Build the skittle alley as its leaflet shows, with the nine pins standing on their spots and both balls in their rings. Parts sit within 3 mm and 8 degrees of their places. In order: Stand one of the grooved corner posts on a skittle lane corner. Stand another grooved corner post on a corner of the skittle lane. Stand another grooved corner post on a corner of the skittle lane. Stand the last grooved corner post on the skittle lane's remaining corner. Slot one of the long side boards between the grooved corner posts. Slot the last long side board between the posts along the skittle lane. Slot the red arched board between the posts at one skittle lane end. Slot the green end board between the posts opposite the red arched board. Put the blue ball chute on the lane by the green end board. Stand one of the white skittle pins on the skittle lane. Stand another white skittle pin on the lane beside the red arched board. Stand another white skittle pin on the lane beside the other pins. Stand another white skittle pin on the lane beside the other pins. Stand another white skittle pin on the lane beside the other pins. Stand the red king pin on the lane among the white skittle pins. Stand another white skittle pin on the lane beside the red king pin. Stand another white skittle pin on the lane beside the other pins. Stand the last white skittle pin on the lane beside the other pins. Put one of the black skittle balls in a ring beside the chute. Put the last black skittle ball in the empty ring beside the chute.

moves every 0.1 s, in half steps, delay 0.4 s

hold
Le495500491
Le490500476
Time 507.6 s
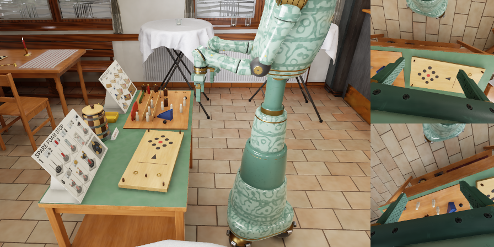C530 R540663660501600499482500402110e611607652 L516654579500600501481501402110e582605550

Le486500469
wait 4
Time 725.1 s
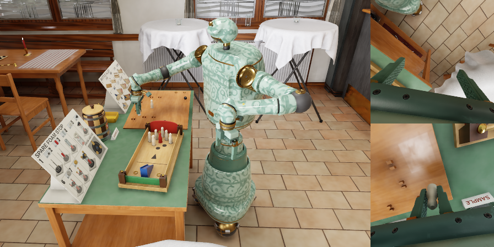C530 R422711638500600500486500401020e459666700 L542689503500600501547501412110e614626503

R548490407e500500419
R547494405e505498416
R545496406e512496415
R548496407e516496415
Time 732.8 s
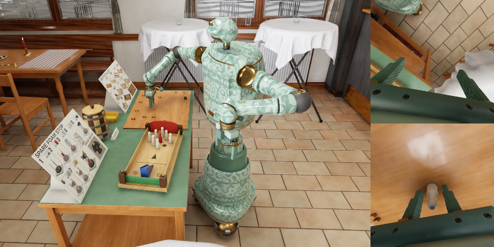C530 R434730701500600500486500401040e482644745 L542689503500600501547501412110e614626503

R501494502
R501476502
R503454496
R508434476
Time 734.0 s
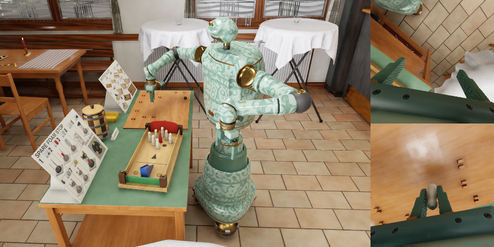C530 R439712683500600500486500401020e480644743 L542689503500600501547501412110e614626503

R527482397
R526480400
R526478400e458516411
R526480400e462510407
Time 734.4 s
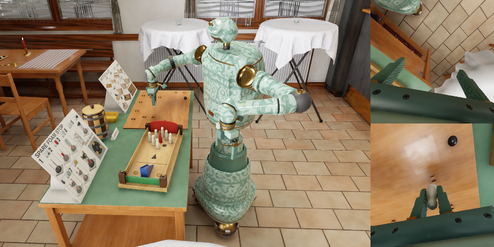C530 R444708661500600500486500401020e471657730 L542689503500600501547501412110e614626503

R526480400e468502404
R526480398e471496402
R526482400
R526488400e482480406
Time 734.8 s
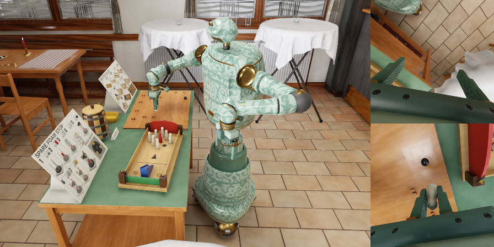C530 R450704639500600500486500401020e461662711 L542689503500600501547501412110e614626503

R526494398
R527502397
R527506397
R526510400e524512404
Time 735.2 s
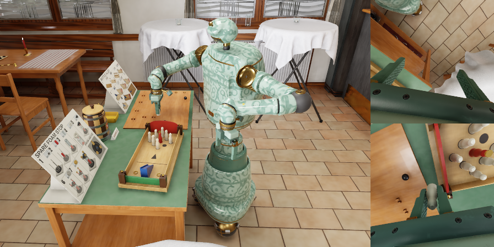C530 R456700616500600501486501401020e454661689 L542689503500600501547501412110e614626503

R525516401e535518407
R523534411e542524417
R521552424e548532432
R512570455e542544464
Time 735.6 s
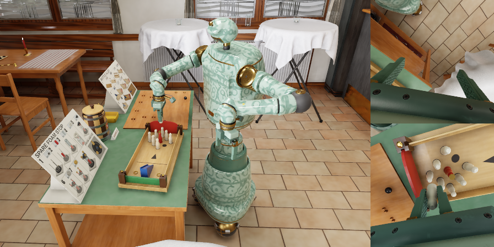C530 R461700594500600501486501401020e454658667 L542689503500600501547501412110e614626503

R504578482e532548492
R499568498e522542504
R499548503
R499524503
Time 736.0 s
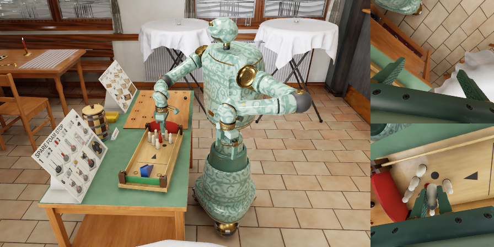C530 R466709575500600501486501401020e463663648 L542689503500600501547501412110e614626503

hold
hold
hold
R501510502
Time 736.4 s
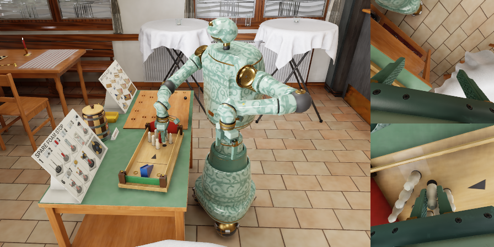C530 R466722574500600500486500401020e468671646 L542689503500600501547501411110e614626503

R501520502
R500520500
R500514500
hold
hold
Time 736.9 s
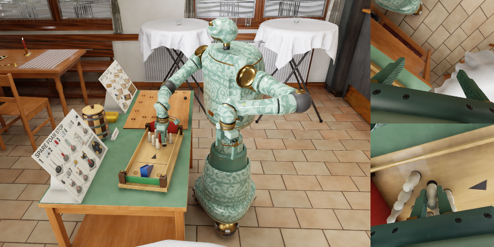C530 R466723575500600500486500401020e469672647 L542689503500600501547501412110e614626503

R501500502500500500522
hold
hold
R500500500
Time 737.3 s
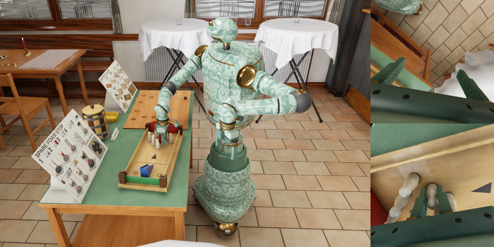C530 R466726574500600500486500401020e470673647 L542689503500600501547501412110e614626503

R500496500
R500476500
R500452500
R501428502
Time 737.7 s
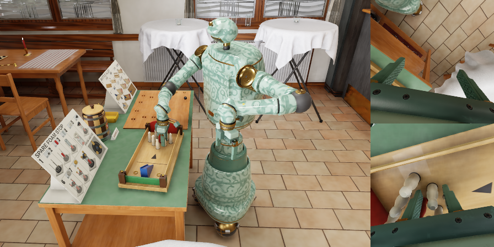C530 R466726575500600500486500401042e470673647 L542689503500600501547501412110e614626503

R502414508
R499418532
R495432559
R494460582
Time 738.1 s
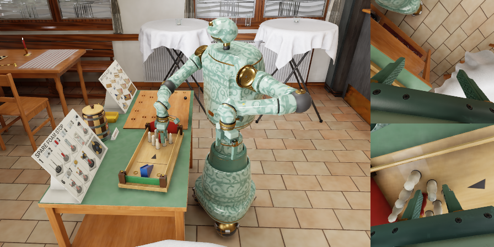C530 R466719575500600500486500401042e468671647 L542689503500600501547501412110e614626503

R493490599e470500588
R494504605e479510597
R494506605e485506601
R493506603e491502599
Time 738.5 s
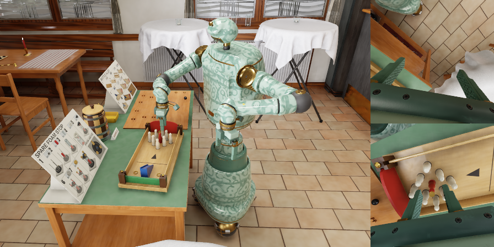C530 R465703583499600499486499401042e460662653 L542689503500600501547501412110e614626503

R493508603e500502602
R494512605e507504603
R494520600e517508602
R494540591e529520593
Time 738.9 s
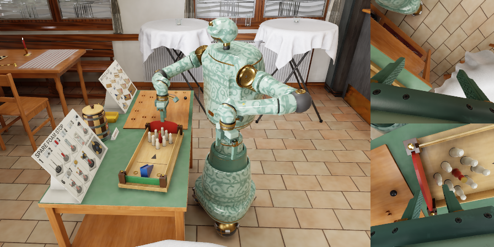C530 R464703605499600499486499401042e455662674 L542689503500600501547501412110e614626503

R495560580e540528585
R496566570e543528572
R497558558e540522558
R497548538
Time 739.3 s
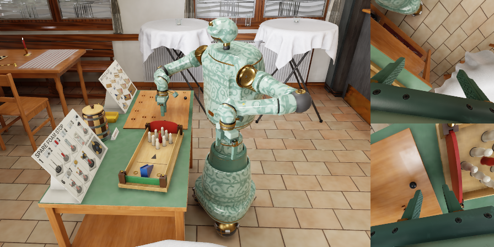C530 R462707627500600499486499401042e456664696 L542689503500600501547501412110e614626503

R499536519
R499522507
hold
hold
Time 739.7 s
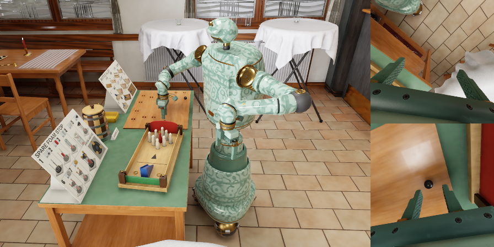C530 R462720641500600500486500401042e465669712 L542689503500600501547501412110e614626503

hold
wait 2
R502498499
hold
hold
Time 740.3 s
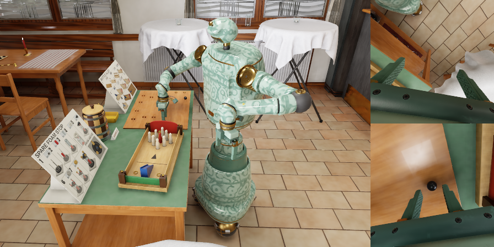C530 R461724642500600500486500401042e468671715 L542689503500600501547501412110e614626503

hold
R498512501
R498526501
R501538502
R501540502
R501526502
hold
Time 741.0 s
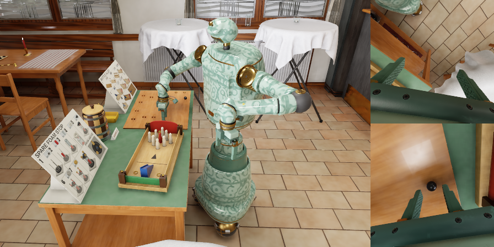C530 R461725642500600500486500401042e468672714 L542689503500600501547501412110e614626503

hold
hold
R500500500500500500460
R500500500500500500460
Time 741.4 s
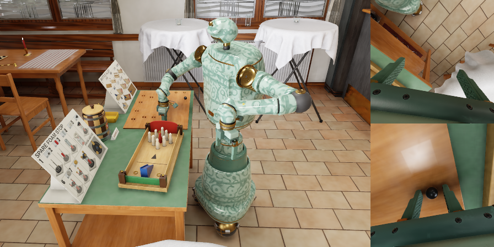C530 R461732642500600500486500401042e470675714 L542689503500600501547501412110e614626503

R500498500500500500463
hold
R501488502
R501466502
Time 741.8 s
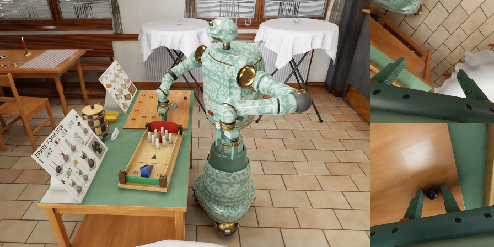C530 R461732642500600500486500401024e470675714 L542689503500600501547501412110e614626503

R501444488
R499428469
R499422451
R500424439
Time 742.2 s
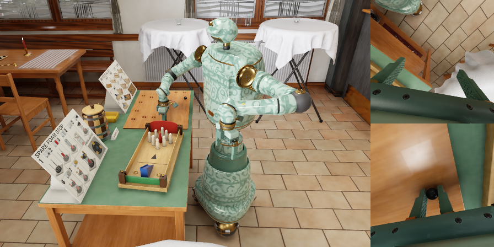C530 R461730642500600500486500401022e470675714 L542689503500600501547501412110e614626503

R499428430
R500438423e462472416
R499454412e474482408
R497476404e484490402
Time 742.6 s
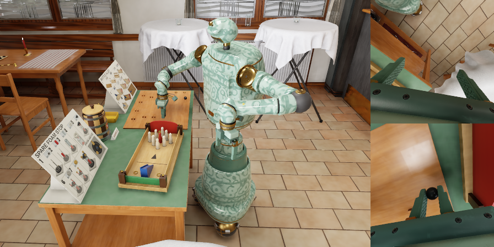C530 R461715635500600500486500401022e463669709 L542689503500600501547501412110e614626503

R497492400e495498401
R499500399e507504401
R497506404e513508409
R498510415e519510420
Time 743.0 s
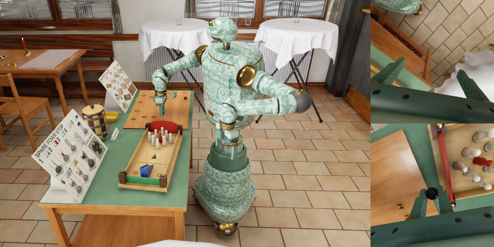C530 R461703617500600501486501401022e455663690 L542689503500600501547501412110e614626503

R499512430
R500510448
R500506470
R499502489
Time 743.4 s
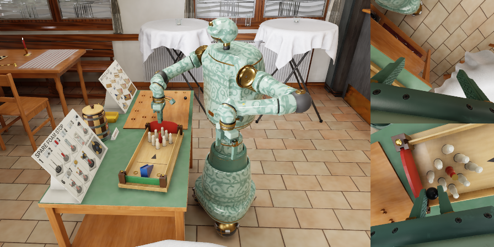C530 R460704595501600501486501401022e455662668 L542689503500600501547501412110e614626503

hold
hold
hold
hold
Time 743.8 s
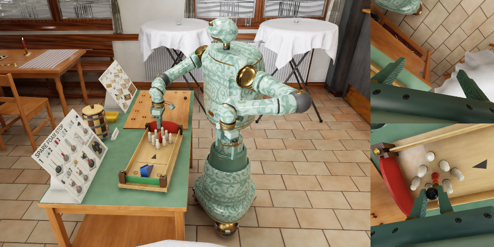C530 R460705585500600501486501401022e459663657 L542689503500600501547501411110e614626503

hold
R499500503
hold
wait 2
B501502500
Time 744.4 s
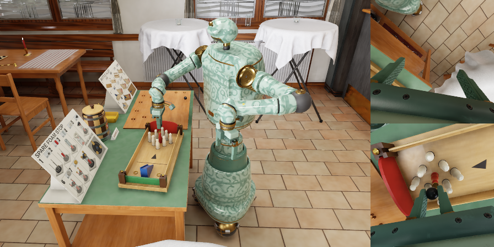C530 R460706585500600500486500401022e459663657 L542689503500600501547501412110e614626503

B504510500
B509520500
B513530500
B517540501
B520548501
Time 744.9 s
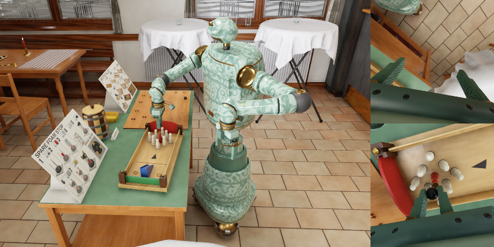C530 R460706585500600500486500401022e459663657 L542688503500600500547501412110e614626503

B523553500
R501500497 B525557500
B526560500
B525559500
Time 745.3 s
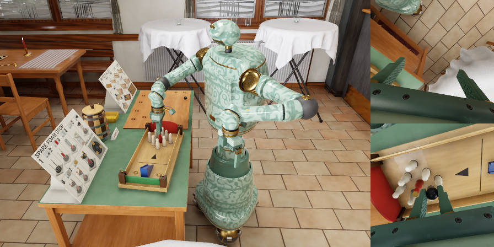C530 R461706569500600500486500401022e460663643 L544689486500600500547500412110e616626489

B524556501
B523553501
B520546500
B517538500
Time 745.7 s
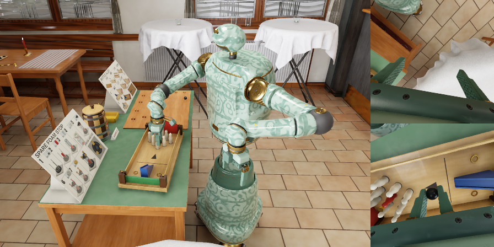C530 R463706541500600500486500401022e462663616 L546689458500600501547501412110e618626462

B513530501
B508519500
B503509500
hold
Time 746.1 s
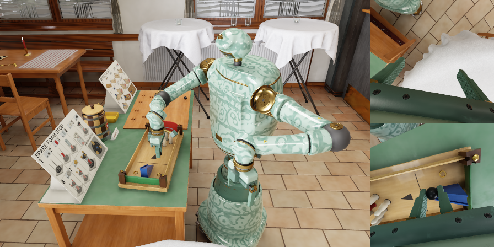C530 R465706517500600501486501401022e464663591 L548689434500600501547501412110e620626438

hold
hold
hold
hold
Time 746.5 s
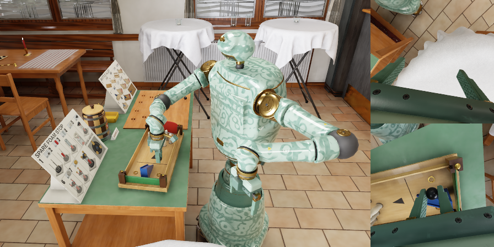C530 R466706509500600501486500401022e465663581 L549689427500600501547501412110e621626428

hold
R499522503
R496548505
R494566505
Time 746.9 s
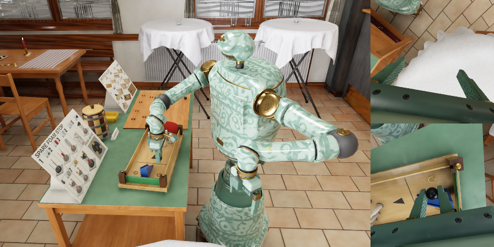C530 R466706509500600500486500401022e465663581 L549689427500600501547501412110e621626428

R491574505
R494564505498502501500
R497544504
R499522503
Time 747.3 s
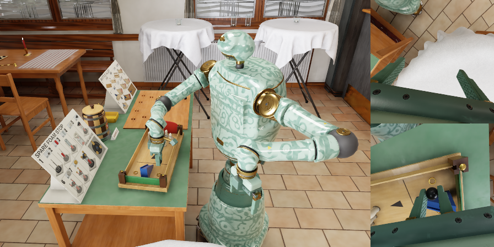C530 R465713510500600500486500401022e467667581 L549689427500600501547501412110e621626428

hold
hold
R500498500
Re505506497
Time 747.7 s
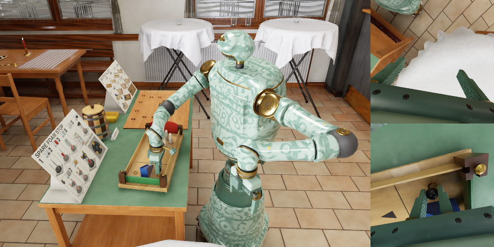C530 R464725511500600500485500401022e471674583 L549689428500600501547501412110e621626428

hold
R500502500
R500506500
R502510499
R502510499
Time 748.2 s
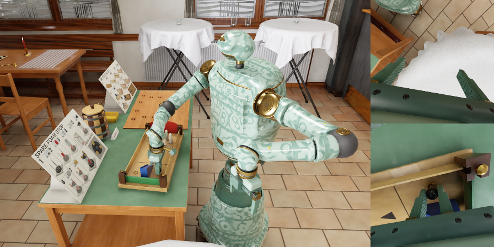C530 R464725511500600500486500401022e471675583 L549689427500600501547501412110e621626428

R500510500
R500510500
R500510500
R500508500
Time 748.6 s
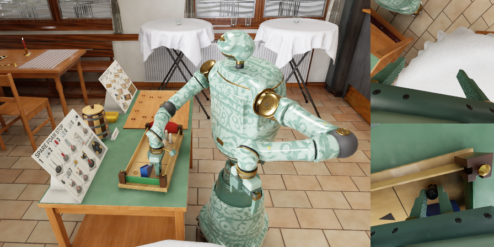C530 R464727511500600500485500401022e472676583 L549689427500600501547501412110e621626428

R500500500
hold
hold
hold
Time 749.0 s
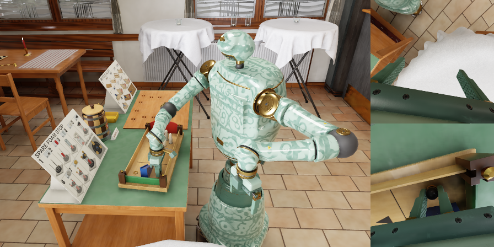C530 R464729511500600500486500401022e473677583 L549689428500600501547501412110e621626428

hold
hold
R501500502500500500519
hold
hold
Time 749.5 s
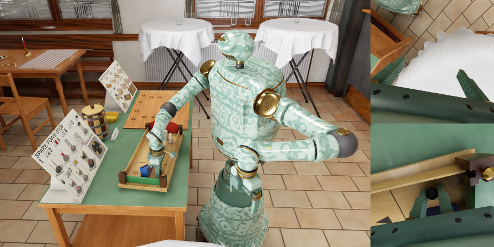C530 R464729510500600500486500401022e473677583 L549689428500600501547501412110e621626428

R500498500
hold
R500480500
R501456502
R499436514
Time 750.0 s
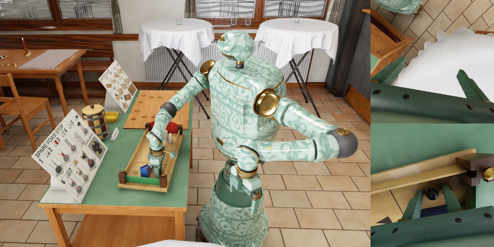C530 R464729511500600500486500401041e473677583 L549689427500600501547501412110e621626428

R495422534
R489436565
R483462593
R483480606e481490601
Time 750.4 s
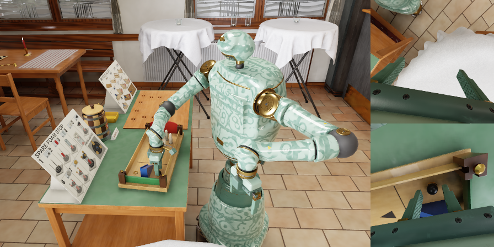C530 R464723511500600500486500401041e471675583 L549689427500600501547501412110e621626428

R484486610e491494604
R485490609e499490605
R488490610e504486606
R491490611e512482604
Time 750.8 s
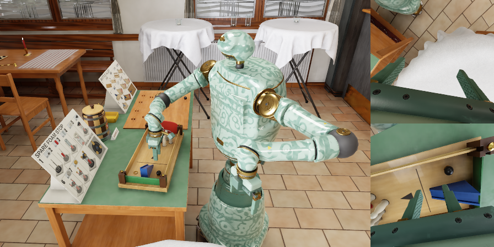C530 R461711526499600499486499401041e464668596 L549689427500600501547501412110e621626428

R491490611e519478605
R493490610e528472605
R495490611e534468604
R498488612e542460602
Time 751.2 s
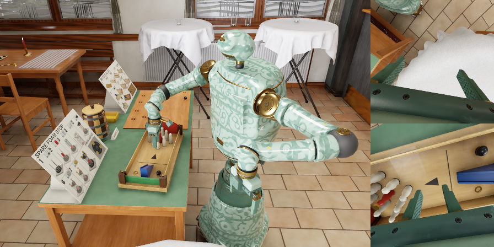C530 R458709550499600499486499401041e463666619 L549689428500600501547501412110e621626428

R501490613
R501490613
R502490612
R504492611
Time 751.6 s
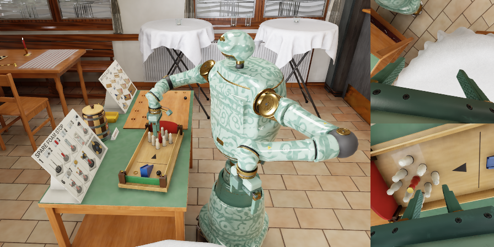C530 R457706574500600499486499401041e469661642 L549689428500600501547501412110e621626428

R508496609
R509498608
R510500610
R512504609
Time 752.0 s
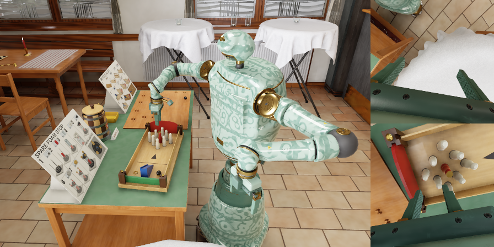C530 R457704598500600499485499401041e481646664 L549689428500600501547501412110e621626428

R515508610
R516510607e553444506
R518510608e550458505
R522510606503498501500e547466503
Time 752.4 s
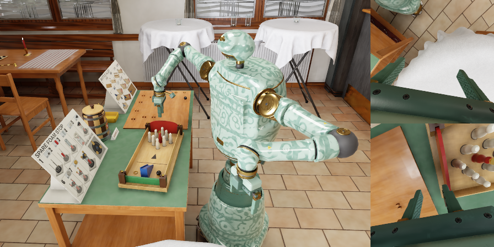C530 R459704622500600500485500401041e495619674 L549689428500600501547501412110e621626428

R524510605e542476503
R525510607
R526510606
R530512604
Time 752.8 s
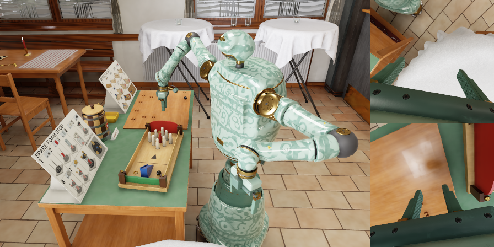C530 R463707646500600499485499401041e507604676 L549689428500600501547501412110e621626428

R532512603
R532510603
R534510602
R538510602
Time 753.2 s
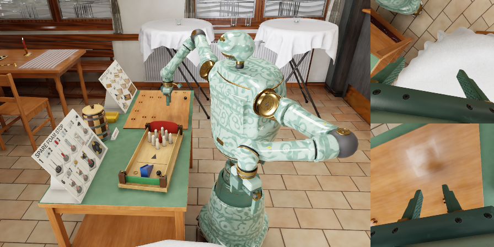C530 R468709669500600500486500401041e516600676 L549689428500600501547501412110e621626428

R540510601
R540512601
R542512600
R543510599
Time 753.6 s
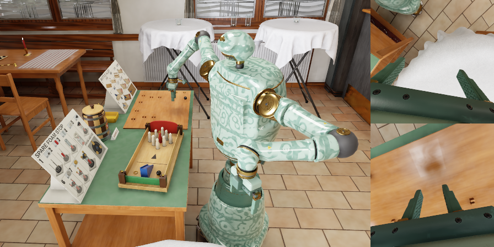C530 R475712692500600500486500401041e523603679 L549689428500600501547501412110e621626428

R545512598
R543518590
R539526579e512570510
R526532554e512568505
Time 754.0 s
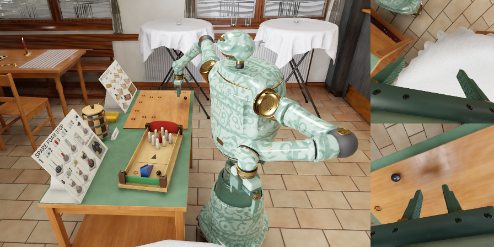C530 R484714714500600500486500401041e529610681 L549689428500600501547501412110e621626428

R514536527e503560505
R503526510e496534502
R499510503e500512500
hold
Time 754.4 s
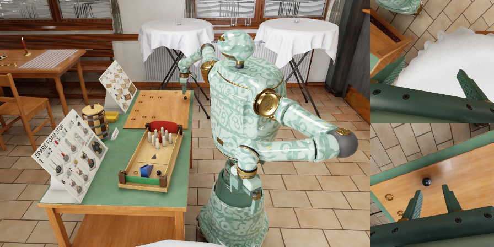C530 R493719732499600500486499401041e531624684 L549689428500600501547501412110e621626428

R502500499
hold
R499510498499502498500
R496522497e499528498
